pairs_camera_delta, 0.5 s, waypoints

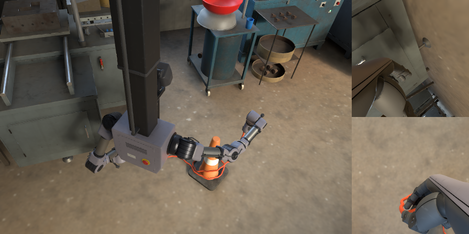R 524 63 1992, -6 -19 98, 16 97 20, 4, tips 21 42 121, 22 62 126, 5 60 125, -11 37 59, -27 36 55. L -623 351 2041, -84 46 -28, 50 50 -71, 96, tips 15 12 123, 26 -105 124, 5 -106 125, -16 -106 122, -40 -102 103. Base. Camera 2003, 4 -69 -72

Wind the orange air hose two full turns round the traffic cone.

R: position x=-104 y=-34 z=+106 rotation rx=-0.2 ry=-11.8 rz=-16.6 grip=-4 thumb thumb_x=+0 thumb_y=+7 thumb_z=-2 index index_x=-1 index_y=-3 index_z=-1 middle middle_x=+0 middle_y=-11 middle_z=-6 ring ring_x=+0 ring_y=+0 ring_z=+0 little little_x=+0 little_y=+0 little_z=+0 | L: position x=+0 y=+0 z=+0 | base forward=+0 left=+0 turn_left=+0.0
